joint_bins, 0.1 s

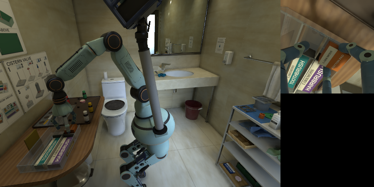R joints -26 11 104 -6 55 -148, 400 197 61, 1 1 -100, -100 5 -1, 62, tips 0 -46 147, 30 16 148, -32 17 149. Torso joints 156. Base. Camera 72 838 516, -11 -90 -41, -99 13 -2

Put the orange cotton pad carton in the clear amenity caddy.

128 128 128 128 128 128 84 128 128 128 129 129 127 127 128 128 128 128 128 128
